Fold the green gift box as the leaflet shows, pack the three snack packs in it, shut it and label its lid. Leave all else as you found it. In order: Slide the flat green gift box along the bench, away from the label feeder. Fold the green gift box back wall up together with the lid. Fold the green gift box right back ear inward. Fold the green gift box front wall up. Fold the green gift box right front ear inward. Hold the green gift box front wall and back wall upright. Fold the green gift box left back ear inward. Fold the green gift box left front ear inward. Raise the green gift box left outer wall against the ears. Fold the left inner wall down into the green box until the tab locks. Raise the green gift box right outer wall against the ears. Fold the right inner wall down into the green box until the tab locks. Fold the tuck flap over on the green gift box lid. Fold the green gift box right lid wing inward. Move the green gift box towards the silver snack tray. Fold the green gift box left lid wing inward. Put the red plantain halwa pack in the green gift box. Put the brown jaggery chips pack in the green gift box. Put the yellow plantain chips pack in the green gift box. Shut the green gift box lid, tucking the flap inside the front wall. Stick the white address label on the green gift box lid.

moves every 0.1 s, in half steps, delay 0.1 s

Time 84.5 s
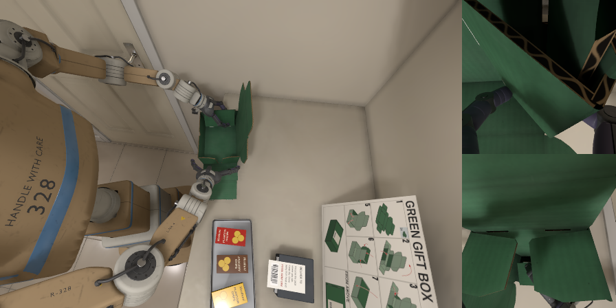C565 R475697331512567573401500516126t500404631i500596633e447616239 L486694386563577502498498600042t500522645i500463646e386634397

L507528495511510505500
L510528493510510503500
L512526489508510504500t500491498i500519499
L511526487508512504500
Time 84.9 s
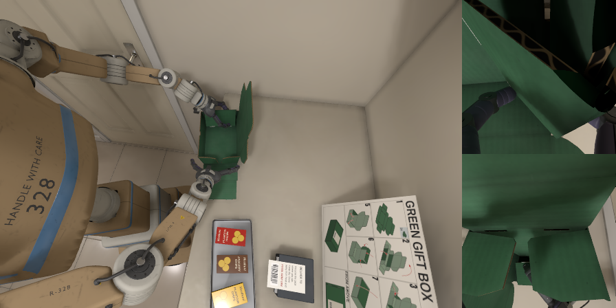C565 R474697332512567573401500516126t500404631i500596633e447616239 L488694385563577499505498600043t500527646i500468645e388633397

L508526487508510504500t500486497i500519499
L504526488508508504500
L497526490t500483496i500520498
Lt500481495i500520496
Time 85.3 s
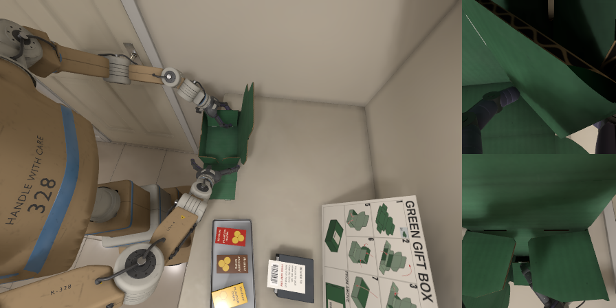C565 R475697332512567573401500516126t500404631i500596633e447616239 L490694383563577496511497599042t500531647i500472645e390633397

Lt500480495i500521496
Lt500479495i500522496
Lt500478494i500523495
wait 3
R503500498
hold
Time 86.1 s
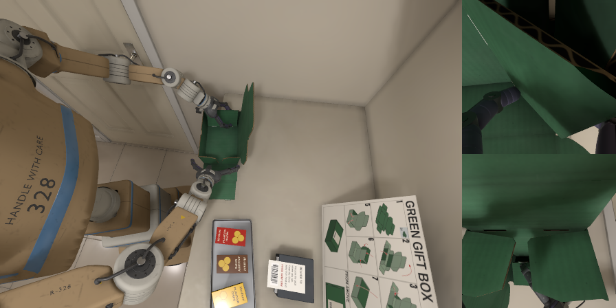C565 R475697332512567573401500516126t500404631i500596633e447616239 L490694383563577496511497599042t500531647i500473645e390633397

R502500499
hold
hold
L501520492504506519500
L505514494504508537500
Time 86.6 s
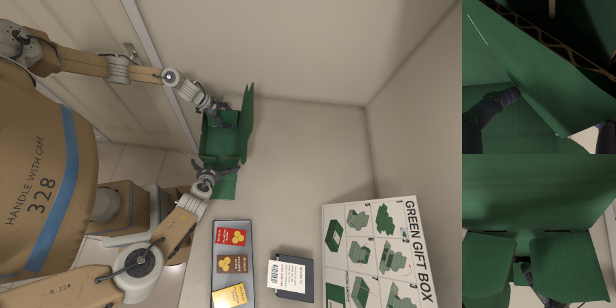C565 R475697332512567573401500516126t500404631i500596633e447616240 L490694383562578496511497599042t500531647i500473645e391633397

L507508493505508541500
L504504495503508539500
L498504494503506528500
hold
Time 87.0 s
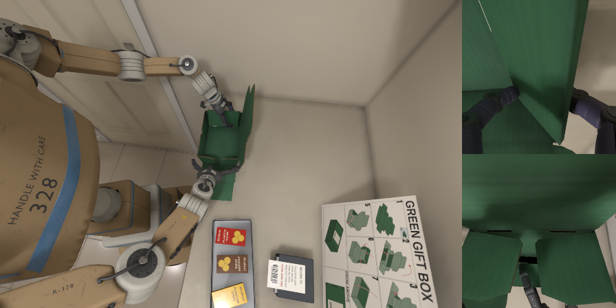C565 R476698332512567573401500516126t500404631i500596633e447616240 L492694383540592493515501599040t500528646i500471646e407626393

hold
hold
hold
hold
hold
